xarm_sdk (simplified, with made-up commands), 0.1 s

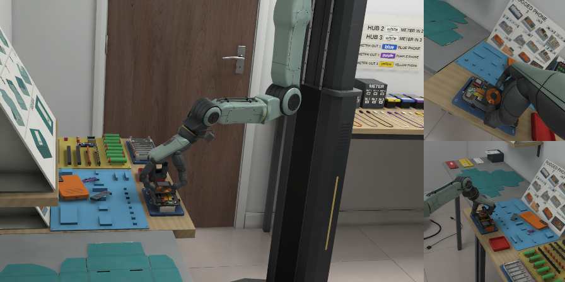R 517 61 44, 2 10 -99, 95 -31 -2, 31, tips 21 21 133, 21 91 133, 8 52 83, -13 49 73. Camera 1319 1510 705, -53 -80 -29, -85 53 9
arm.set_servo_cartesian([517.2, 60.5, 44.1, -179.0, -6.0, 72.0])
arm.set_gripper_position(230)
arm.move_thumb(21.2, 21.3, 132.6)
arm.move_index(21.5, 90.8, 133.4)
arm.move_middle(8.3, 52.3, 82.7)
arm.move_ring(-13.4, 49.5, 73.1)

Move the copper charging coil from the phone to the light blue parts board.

arm.set_servo_cartesian([517.2, 60.5, 48.0, -178.9, -5.9, 72.0])
arm.set_gripper_position(118)
arm.move_thumb(21.2, 28.3, 130.6)
arm.move_index(21.5, 84.8, 131.4)
arm.move_middle(8.3, 52.3, 80.3)
arm.move_ring(-13.4, 50.5, 70.1)
